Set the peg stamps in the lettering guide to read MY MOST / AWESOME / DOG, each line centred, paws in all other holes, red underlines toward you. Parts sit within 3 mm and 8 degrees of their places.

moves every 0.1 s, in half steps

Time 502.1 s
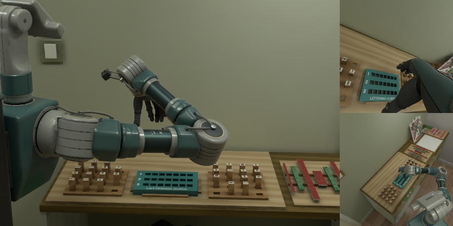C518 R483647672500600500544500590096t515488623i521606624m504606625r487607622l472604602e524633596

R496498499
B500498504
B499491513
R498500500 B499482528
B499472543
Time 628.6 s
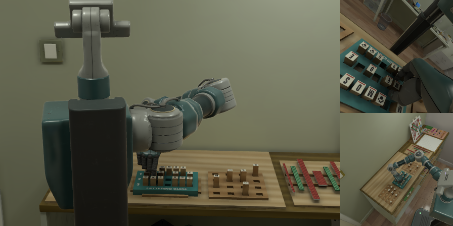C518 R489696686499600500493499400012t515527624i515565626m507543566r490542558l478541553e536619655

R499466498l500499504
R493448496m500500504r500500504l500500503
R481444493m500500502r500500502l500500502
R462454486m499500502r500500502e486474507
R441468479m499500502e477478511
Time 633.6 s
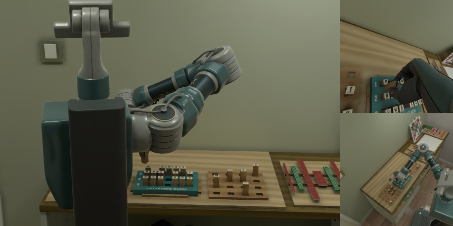C518 R482678692501600500553500585005t515532624i516559625m506544563r490542556l478542551e541596648

R538506522502426500500e597546436
R529514518502440499500e575550447
R520520511502456500500
R513520505500474500500
R504510501
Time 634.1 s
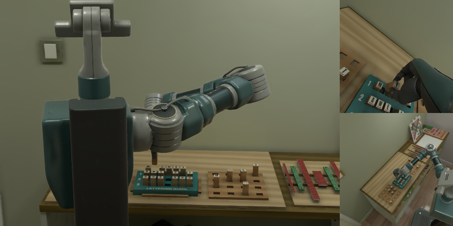C518 R489681697501600501508499600005t515532624i516559625m506544563r490542556l478542551e557606637

hold
hold
hold
R499512498498502500500
R499528498
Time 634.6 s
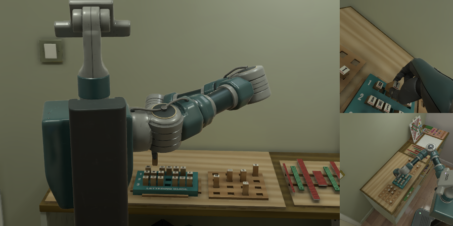C518 R489682697501600501508499600005t515532624i516559625m506544563r490542556l478542551e557606637

R499540498498502500500
R499542498
R499538498
R499532498
R499526498
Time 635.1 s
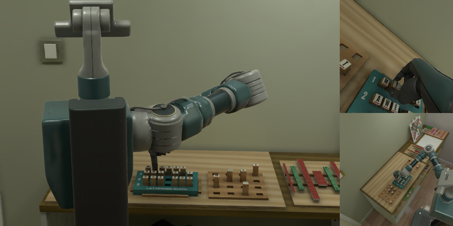C518 R489692697501600500509500600005t515532624i516559625m506544563r490542556l478542551e556610640

R499522498500500500500
R499512498
R499504498
hold
hold
R498500500t501508498i501493498
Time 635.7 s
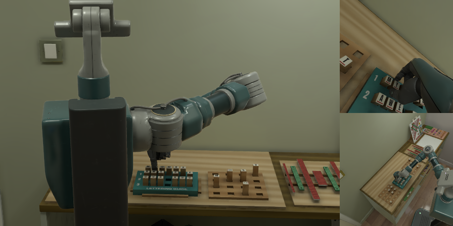C518 R489695697501600499509500600005t515532624i516559625m506544563r490542556l478542551e555611640

R498502500t500501500i500499500
Rt500499500i500501500
R499502498t500498500i500501500
Rt500498500i500502500
Rt500497500i499503500
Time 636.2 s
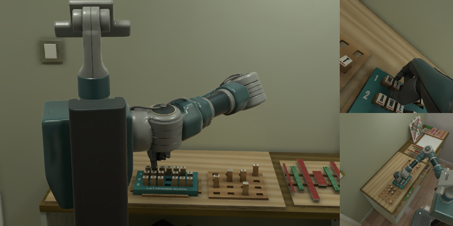C518 R489696697501600499509501600009t515529625i516562626m506544563r490542556l478542551e555612641

hold
Ri500503500m500499503r500498502l500499501
Rt501500500m500498503
R499488498m500499503r500500502l500499501
R499466498m500501504r500500503l500500501
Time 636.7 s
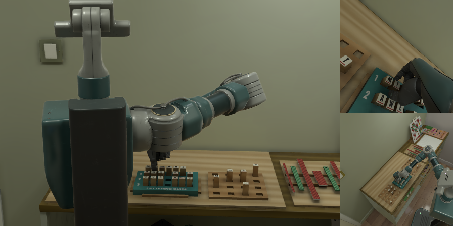C518 R489695697501600499509501600012t515527625i515566626m506543566r490541558l478541552e555611640

R494448499m500500504r500499504l501498506
R482444497500502500500r500499506e494472500
R464454497500504500500m500500502l500500503
R443468496500506500500m500500502r500501503l500500502
R426482491502508500500m500500502r500500502
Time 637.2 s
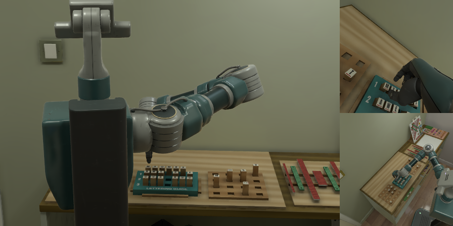C518 R483684697501600500511500599012t515527625i515566626m506543570r490540564l478540557e552606642

R409494491502510499500m500500502
R404502490502510499500m500500502r500500501l501500501
R411508492502510500500m500500502e412500552
R428514492502508500500m500500502
R450524493502506500500m500501502
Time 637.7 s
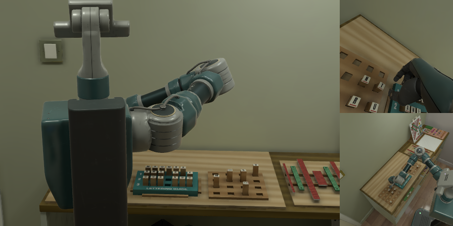C518 R462685695501600501519498598012t515527625i515566626m506543573r490540566l479539559e532605655

R468526494
hold
hold
hold
R499500498
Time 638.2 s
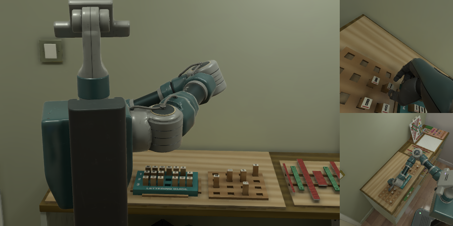C518 R458688695501600502520498598012t515527625i515566626m506544574r490540566l479539559e528607658

hold
hold
R499514498498500500500
R499530498t500504500i500496500
R499538498t500506500i500493500
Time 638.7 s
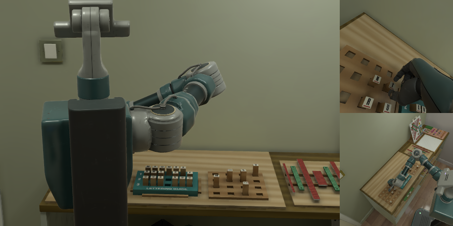C518 R458691695501600501520499598011t515528625i515565626m506544574r490540566l479539559e527609658

R498530500
R499516498t500505500i501493500
Rt500505498i501494498m500500499
Rt501511497i502489496m500500497r500500497l500500498
Rt501515495i502485494
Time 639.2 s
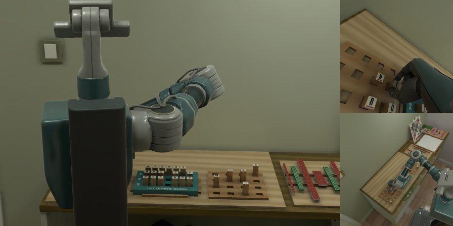C518 R458695695501600501520499598005t515532625i516560626m506544573r490540565l479539559e527611659

Rm500500497r500500497l501500497
R499490498t501516495i502485495m500500497r500500497
R499472498m500500497l501501498
R500446498m500500497r500500497l500500498
R506426500500498500500
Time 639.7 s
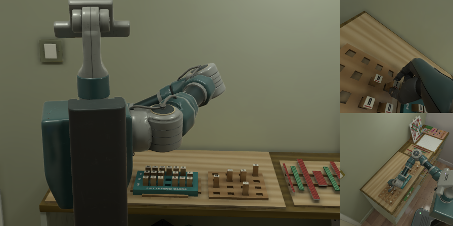C518 R458691695501600501520499598005t515532624i515560626m507544569r490540561l479540555e528609658

R525424500m500500497r500501497l500500498
R546436499500496500500
R573460498500494500500t502515495m500500497r500501497l500501498
R598482498500492500500e594494439
R618496499500492500500m500500497r500501498l500501498
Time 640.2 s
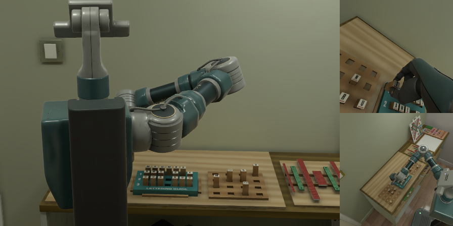C518 R472678695500600501516499599005t515532624i515560626m507544565r490541557l478540552e544603648

R626498499500492500500
R630498498500494500500
R630498498500494498500m500501499r499502499l500501500
R624502499500494498500
R612506500500494498500
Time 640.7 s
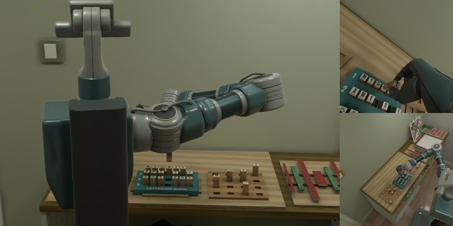C518 R505678695501600501510499599005t515533624i515560626m507545562r490543556l478542551e568609624

R589512500502494500500
R562520499
R535520499
hold
R500502498
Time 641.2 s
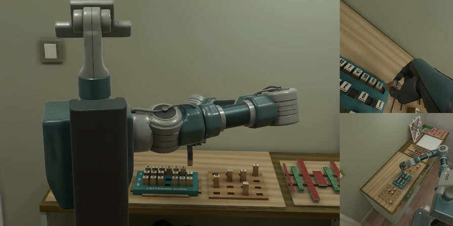C518 R519682695500600501508499600005t515533624i515560626m507545562r489543556l478542551e574614612

hold
hold
R499512496500498498500
R497526495
R497540495500498498500
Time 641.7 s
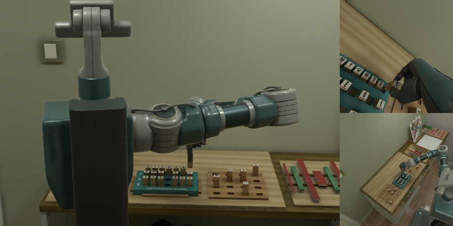C518 R519684695501600501507499600005t515533624i515560626m507545562r489543556l478542551e574615613

R497542497
R499538498e498514508
R499530498e499516506
R499526496
R499522498
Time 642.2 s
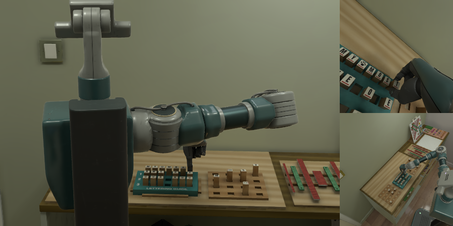C518 R519693695502600501506498600005t515533624i515560626m507545562r489543556l478542551e573617615

R499514498
hold
hold
hold
R499500498t501507498i501492498
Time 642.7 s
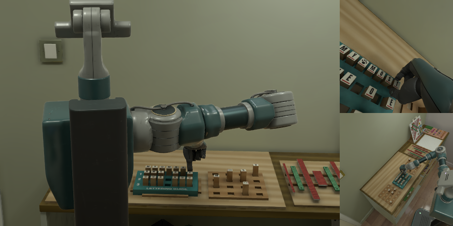C518 R519695695501600502506498600005t515533624i515560626m507545562r489543556l478542551e573617615

R499502498t500499500i500499500
Ri500501500
Rt500498500i500501500
Rt500498500i500502500
Rt500497500i499502500
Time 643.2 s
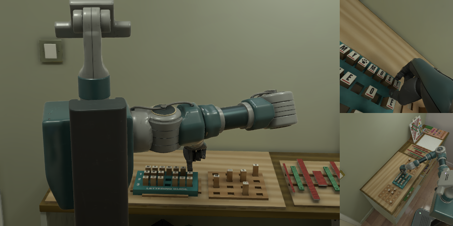C518 R519696695501600502506498600009t515530624i515563626m507545562r489543556l478542551e573618615

Rt500497500i499505499m500499504r500498504l501498502
Rt500497500i500503499l500499503
Rt500497500m500499508r500498507l501498505
R499488498t500497500m500500504r500500504
R499466498i500499500r500500504
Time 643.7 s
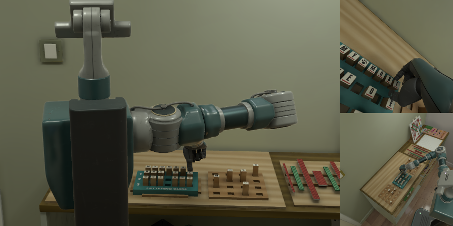C518 R519695695501600501506499600013t515527624i515567625m507544569r490541562l478540556e573617615

R507448498t500499500m499500502l500500502
R524444496500498500500t500501500r500500502
R551456492500494500500r500500502l500500502
R579468489500492500500m500500502
R607482486500490500500m500500502r500499501
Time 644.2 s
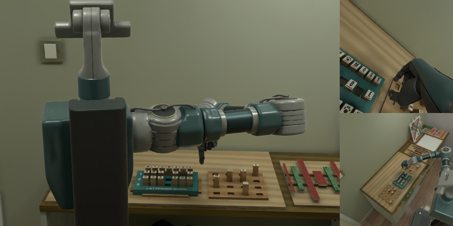C518 R531684693501600501502499600012t515527624i515566625m506543572r490541565l478539559e577618604

R628492483500490502500m500500502l501500501
R634502483500490502500m500500502
R622508484500490500500
R596516487500492500500e503516457
R568524491500494500500
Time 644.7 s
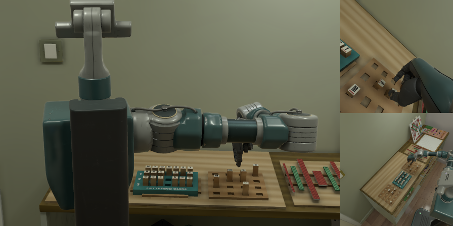C518 R560686689499600501495499600012t515527624i515566625m506543574r490540566l479539559e580623586

R541524494
R516514494500498498500
hold
R497498497
hold
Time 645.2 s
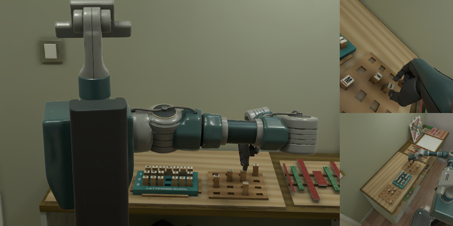C518 R564689689500600501493499600012t515527624i515566625m506543574r490540566l479539559e580624585

R498502500
R497516497
R497530497t500502500i500497500
R497534497t500504500i500495500
R496526499500498500500t500504500i500495500
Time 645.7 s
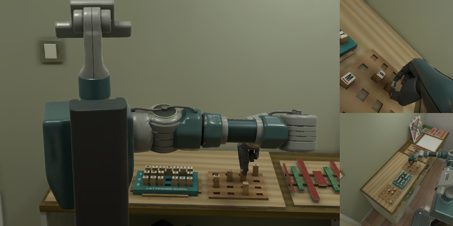C518 R564694689500600501493499600008t515530624i515563626m506543574r490540566l479539559e580623587

R497514497t500504500i501494500
Rt500504500i500498500
R499500498t500503499i501495498
Rt501509497i502490496m500500497r500500497l500500498
Rt501513496i502485495
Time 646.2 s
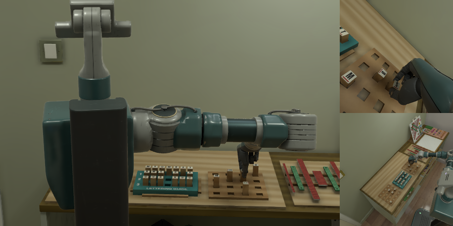C518 R564696689500600501492499600005t515531624i516560625m506543572r490540564l479539558e580623587

R499488498i502487496m500500497r500500497l501500497
R499470498i502487496m500500497r500500497
R494446499t501513496m500500497l501501498
R488428497500502498500m500500497r500500497l500500498
R470424496500504498500
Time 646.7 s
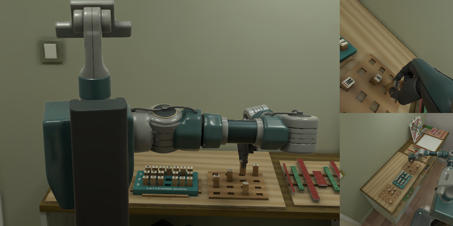C518 R563685689500600501493499600005t515532624i516560625m506544568r490540560l479540555e581623585

R450436495500506500500t502513496m500500497r500501497l500500498
R421458494500506500500
R397480492500506500500m500500497r500501498l500501498
R375496489500508500500
R365500488500508500500m500501498r500501498l500501498
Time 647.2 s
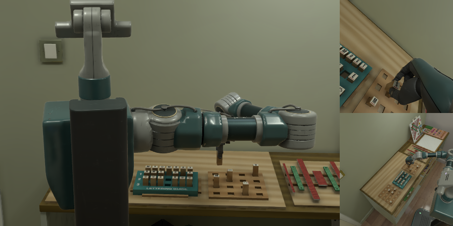C518 R540678687501600501500499600005t515532624i516560625m507544564r490541557l478541552e580621589

R358500489500508500500
R358500489500508502500
R367502489500508502500m500501499r500502499
R383506491500506500500
R405512492500504500500e462474583
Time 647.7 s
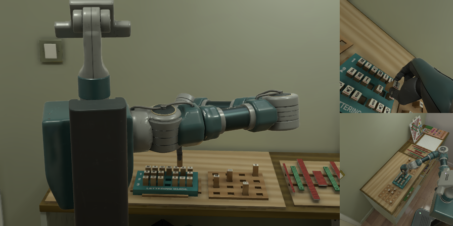C518 R508679686501600501505499600006t515532624i516560625m507546563r490543556l478541551e575617612

R432520493500504500500e472476563
R460518494e482484537
hold
hold
hold
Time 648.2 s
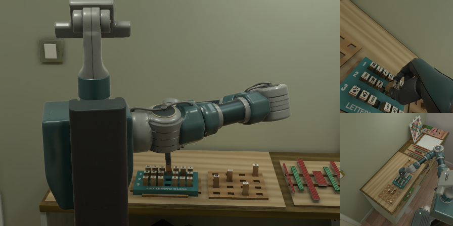C518 R501682685501600501507499600006t515532624i516560625m507546563r490543556l478541551e570614621

hold
hold
R498498500
R498498500
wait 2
R498514500
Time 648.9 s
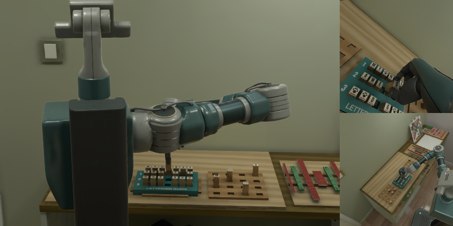C518 R501682685501600501507499600006t515532624i516560625m507546563r490543556l478541551e570614621

R498528500
R499540498500500502500
R499542498
R499538496
R497532497
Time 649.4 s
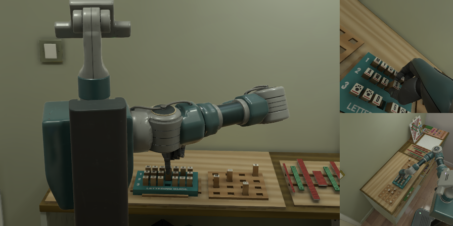C518 R501691686500600501507499600006t515532624i516560625m507546563r490543556l478541551e569616623

R497526497
R499522498
R499514498
R499504498
hold
hold
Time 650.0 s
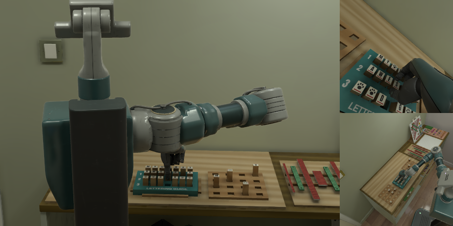C518 R501695686500600501507499600006t515532624i516560625m507546563r490543556l478541551e568618624

hold
R498500500t502510497i501490497
R498502500t500503499i500497499
Rt500499500i500501500
R499502498t500499500i500501500
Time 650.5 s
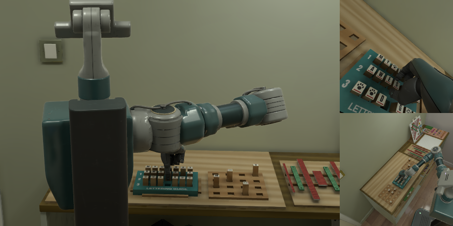C518 R500696686500600501507499600008t515530624i516561626m507546563r490543556l478541551e568618625

Rt500498500i500502500
Rt500498500i500502500
Rt500497500i500502500
R499486498t500499500i500503500m500500502r500499502l500500501
R499464498m500498504r500498504l500499503
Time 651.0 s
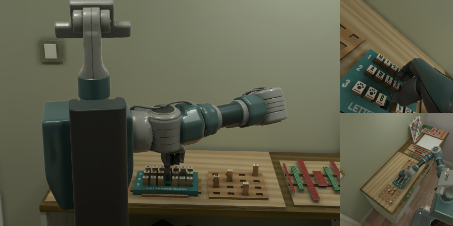C518 R501694686500600501507499600012t515528624i516564626m507545564r490543557l478541552e568618624

R507448498m500498508r500497505
R522444495m500499504r500499506l501498505
R546454491500502498500m500500502l501500503
R570468485500504498500m500500502r500500504l500500503
R594484479500506500500l500500502
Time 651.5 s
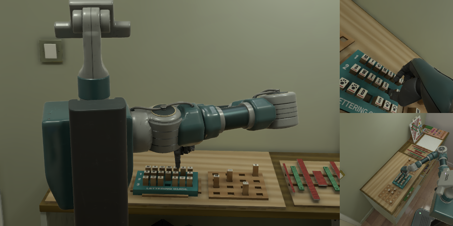C518 R511684684500600501509499600012t515528624i516566626m507543570r490541564l478540557e574617613

R614494475500508500500
R617500476500508500500m500500502r500500501l501500502
R607508478500506500500m500500502
R585516482500504500500m500500502l500500501e510518422
R561526487500504498500m499500502e505514450
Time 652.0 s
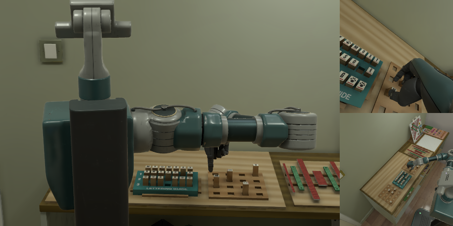C518 R537686678500600501514499599011t515528624i516566626m507543573r490540565l479540559e580622588

R533524492e503508472
R514514495e501502490
Re499504498
Ri499500500
hold
